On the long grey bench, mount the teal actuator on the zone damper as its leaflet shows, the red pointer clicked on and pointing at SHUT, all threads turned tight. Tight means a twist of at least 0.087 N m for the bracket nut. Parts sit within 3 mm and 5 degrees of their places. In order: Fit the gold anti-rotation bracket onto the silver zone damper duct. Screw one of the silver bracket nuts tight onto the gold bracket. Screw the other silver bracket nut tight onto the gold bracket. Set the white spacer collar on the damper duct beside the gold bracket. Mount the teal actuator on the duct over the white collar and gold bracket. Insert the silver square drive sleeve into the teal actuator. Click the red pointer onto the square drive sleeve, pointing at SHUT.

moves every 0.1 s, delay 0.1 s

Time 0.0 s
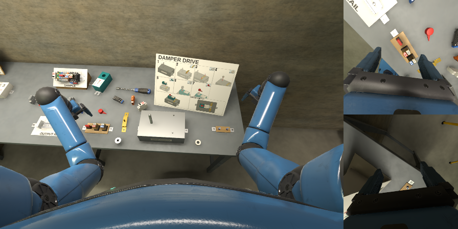C560 R609679365501599513564509424094e575643289 L389679343500600508574494567094e430646275

hold
R500497500 L500497500
R500490500e500491500 L500490500e500491500
R500482500e500482500 L500482500e500482500
R500477499e500478500 L500477499e500478500
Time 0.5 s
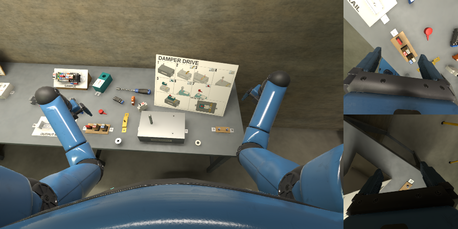C560 R609678365501599513564509424094e575644289 L389679343500600508574494567094e430647275

R500476499e500479500 L500476499e500479501
R500478499e500480500 L500478499e500480501
R500483500e500481499 L500484500e501481499
R500492500e499487499 L500492500e501487498
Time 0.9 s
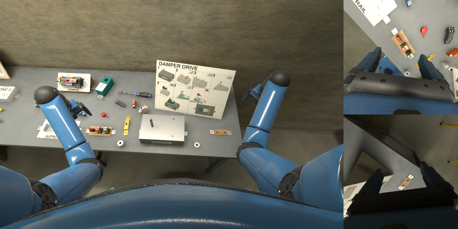C560 R609678365501599513564509424094e575644289 L389678343500600508574494567094e430647275

hold
hold
hold
hold
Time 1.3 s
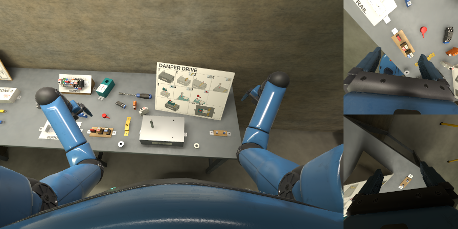C560 R609679365501599512564509424094e575643289 L389679343500600508574494567094e430646275

L508502502504501504460
L517506504509502509460
L529511506514504512460
L538513507517507515500
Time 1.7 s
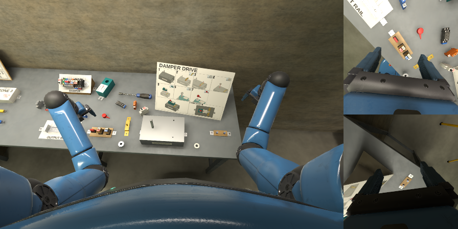C560 R610679365502599512564509424094e575643288 L394681344492598517576495565094e435648270

L543514507518509515500
L545514508517511513462
L546515509517513511500
L546515509516514510500
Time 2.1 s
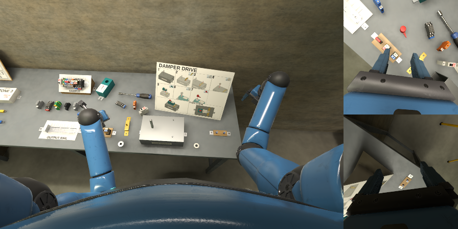C560 R609679365501599513564509424094e574643289 L413688348476587544586497552053e448653250

L545514508515515509500
L543513507514515507500
L534510505511512504500
L523507503507509503500
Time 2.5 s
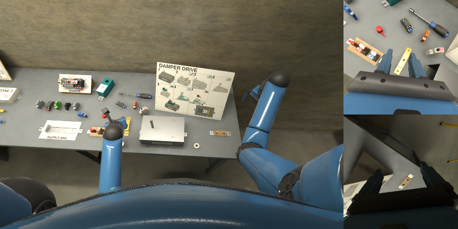C560 R609679365502599513564509424094e575643289 L433693351478572566595500532042e450652234

L511504502504505501500
hold
hold
L500500500
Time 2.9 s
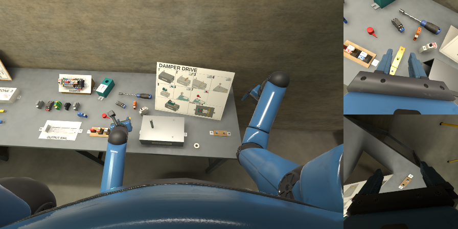C560 R609679365501599513564509424094e575643289 L437695352481568571597500526042e449651230

L500501500
L500508500
L499515500
L499518500499500500500
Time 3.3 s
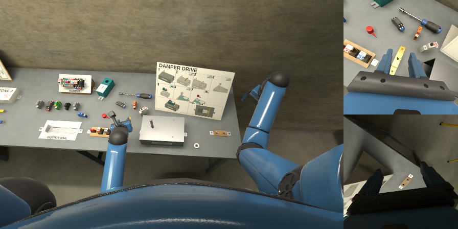C560 R609679365501599513564509424094e575643289 L437697352481568571597500526042e449651231

L499516500
L500509500
hold
hold
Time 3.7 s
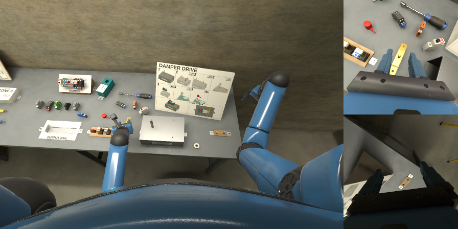C560 R609679365501599513564509424094e575643289 L437703352481568570597500526042e449652231

hold
L499509503500501501500
L498518507
L497519509
L497517508
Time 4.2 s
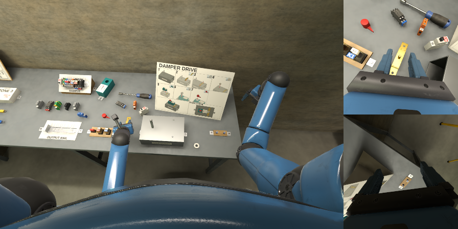C560 R609679365501599513564509424094e575643289 L436708354481568571597501525042e449652234

L498514507
L499512505
L499506502
hold
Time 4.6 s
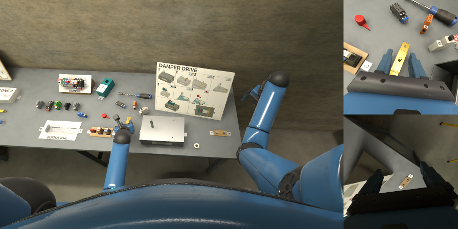C560 R609679365501599513564509424094e575643289 L435714357481568571597501525042e449652238

L500500500
L500500500500501500460
L500500500500501500460
L500500500500500500460
hold
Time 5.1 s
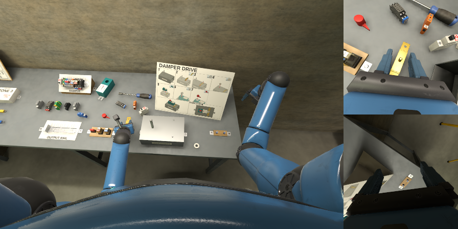C560 R609679365501599513564509424094e575643289 L435714357482568571597501524042e449652238

hold
L500500499500500500471
hold
hold
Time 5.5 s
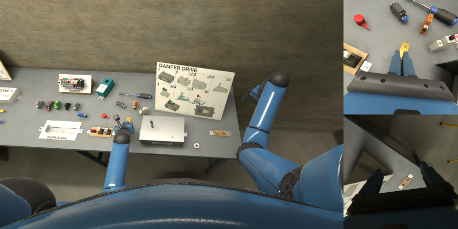C560 R609679365501599513564509424094e575643289 L435714357482568571597501524007e449652238

L500500500
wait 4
L500488499
L500474498501500500500
L501460494503499500500
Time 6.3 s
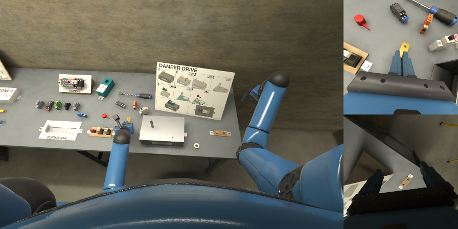C560 R609679365501599513564509424094e575643289 L435712357482568571597501524006e449652237

L502451489506498500500
L502446485508497500500
L502446484509496499500
L503446484509496498500
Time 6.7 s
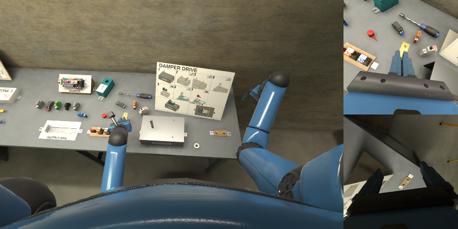C560 R609679365501599512564509424094e575643289 L436692352480563575596499527006e449651228

L505446484508496498500
L510448484508498498500
L517451483508500497500
L528457482506503496500
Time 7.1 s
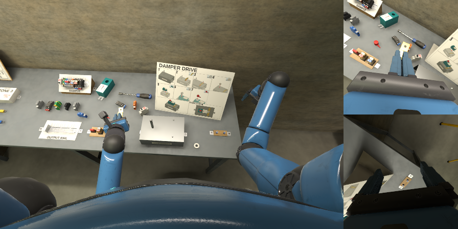C560 R609679365501599513564509424094e575643289 L439668345478554581595492531006e447648218

L538464483504507496500
L546475485503510496500
L552485487501512496500
L556494489500513497500
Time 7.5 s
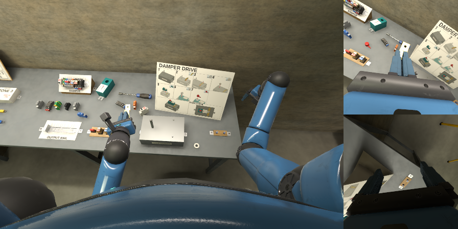C560 R609679365501599513564509424094e575643289 L454652337488549587596484522006e439646213

L558501491499513498500
L558509494497511498500
L556517498496509499500
L551527502494505500500
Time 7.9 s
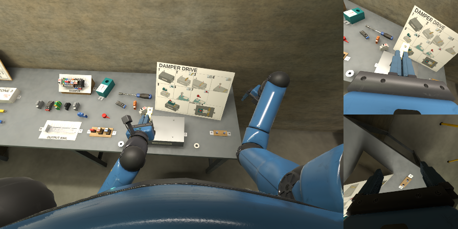C560 R610679365502599513564509424094e575643289 L479652333505550586598481505006e430647222

L544535507493501502500
L535541511493498504500
L526545514492495506500
L518548516491493508500
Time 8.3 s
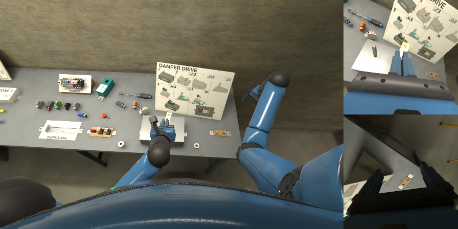C560 R609679365502599513564509424094e575643289 L498667336505558581599484505006e437651236

L512547517492492509500
L508537513493493508500
L505525509495495506500
L502512504
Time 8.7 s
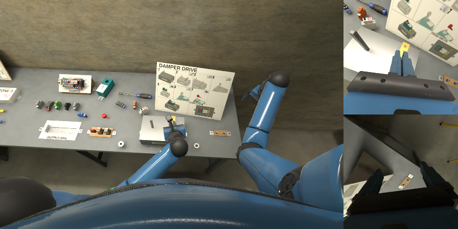C560 R609679365502599513564509424094e575643288 L504686343488567573598498517006e450653248

hold
L500499499500500500500
hold
L500500500
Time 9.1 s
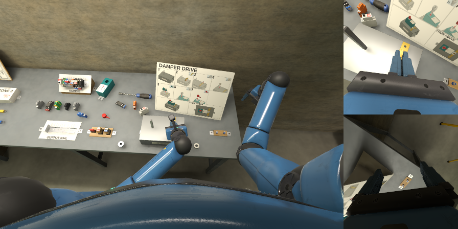C560 R609679365501599513564509424094e575643289 L505689344485568572598501519006e453653250

L500503501
L500506501500499499500
L500506500
L500506500
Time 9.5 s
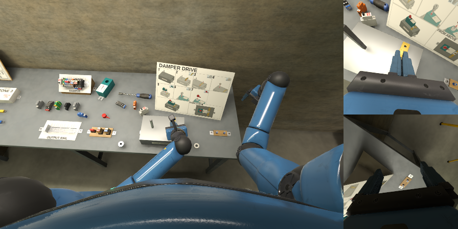C560 R609679365501599513564509424094e575643289 L505691344485568572598501520006e453653250

L500507500
L500506500
L500504499
hold
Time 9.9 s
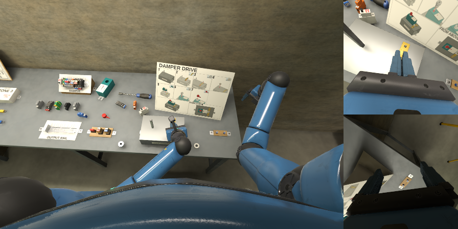C560 R609679365501599513564509424094e575643289 L505694344485568572598500520006e453653250

hold
R494506496500502500460 L500501500500500500515
R488512491500503500460
R480519485499505501460
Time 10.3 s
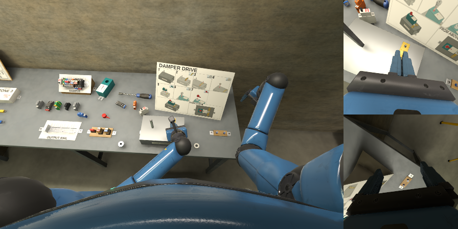C560 R608681364502599512563509423094e574643288 L505694344485568572598500520006e453653250

R474525481498507501500 L499500500
R471528478498507501500 L500498500
R471529477497507501460 L500497499
R471529477497507501460 L500488497
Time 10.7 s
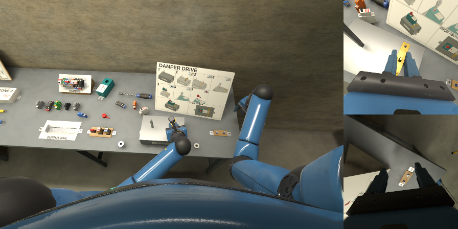C560 R596692355501600510555507417061e567648278 L505694344485568572598500520021e453653250

R470529477496506502470 L497478494
R472528477496505502500 L485473489501498498500
R474526479496505501500 L470473483503497497500
R479520484496504500500 L460474480504496496500
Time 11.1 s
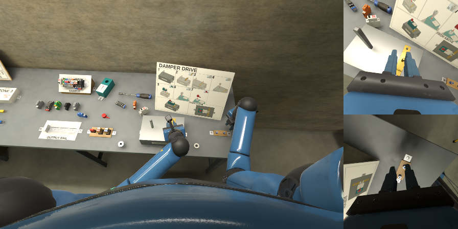C560 R583705345500600504547503412024e561651268 L500684340485568572598498522021e450653247

R485513489497502500500 L455476478504494496500
R493506494 L454477478504493497500
L454478478504493498500
R500500500 L454480477503492499500
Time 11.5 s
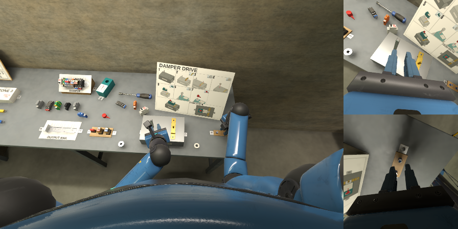C560 R579710341500600500544500410024e560652264 L481674331483564575595491530021e436651235

L453482477502492500500
L451486476501490500500
L450490475499489501500
L449493475498487502500
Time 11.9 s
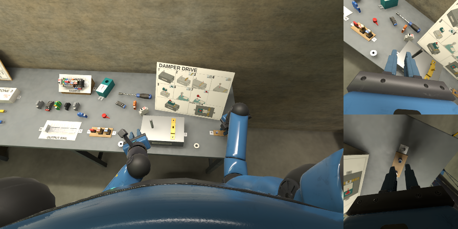C560 R578710341500600500544500410024e560652263 L460667320473563573590489542021e425645219

L448497474498485503500
L448501473497483504500
L449504473497481503500
L449507473497478503500
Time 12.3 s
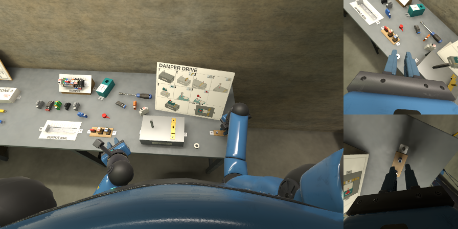C560 R578710341500600500544500410024e560652264 L437666309455564562578495562021e424638204

L448509472497475503500
L449509472497472502500
L452509472498472501500
L462508478499477501500
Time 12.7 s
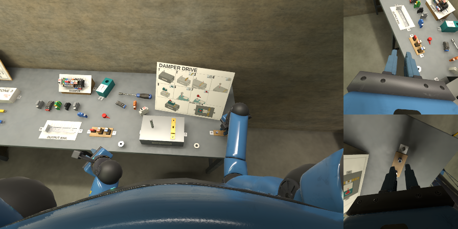C560 R578710341500600500544500410024e560652264 L414669296434565538549500587021e439636195

L474506485500483501500
L486503493500490501500
L495501498
hold
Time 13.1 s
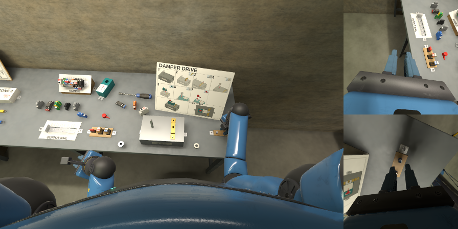C560 R578710341500600500544500410024e559652263 L405671290427564523530500596021e451638197

hold
R502506500
R504512501
R503511501
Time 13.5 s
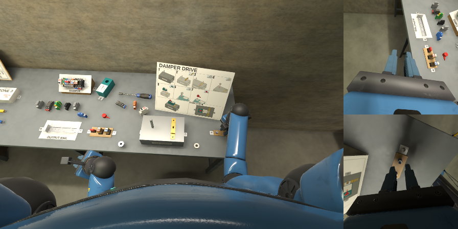C560 R579712341500600500544500410024e560652264 L405672290427564522530500596021e451638198

R501508501
R501507500500499500500
R500506500
R500503500500500500500
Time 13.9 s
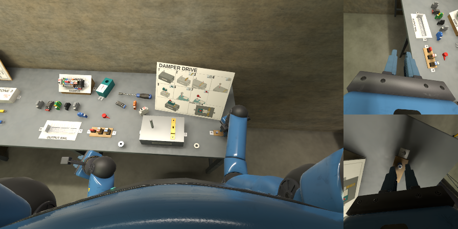C560 R580716342500600500545500411024e560652264 L405672290427564522530501596021e451638197

hold
hold
R500500500500500500476
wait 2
R500500500
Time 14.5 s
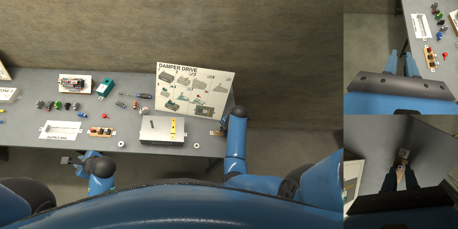C560 R580717342500600500545500411017e560652264 L405672290427564522530501596021e451638197

hold
hold
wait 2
R500490500
R497479502501501500500
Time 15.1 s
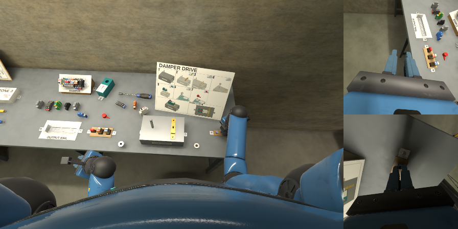C560 R580716342500600500545500411009e560652264 L405672290427564522530501596021e451638197

R487471508502503500500
R475468514504506500500
R466470518506508500500
R460474520506509501500
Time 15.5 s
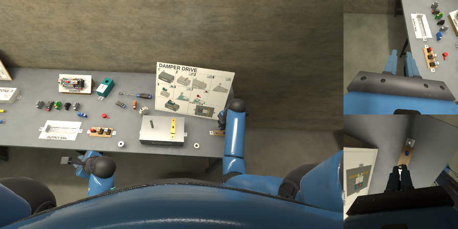C560 R572703346501600505539504408009e559652265 L405672290427564522530501596021e451638198

R456478520505509502500
R454481518504509502500
R453485514502509503500
R451487512501509504500
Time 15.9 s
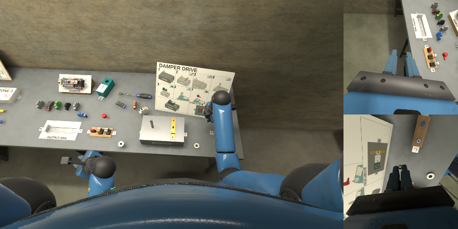C560 R552694354500599512525512404009e556651268 L405672290427564522530501596021e451638197

R449491508500509503500
R448494505499509503500
R448497501497509502500
R449501498495509502500
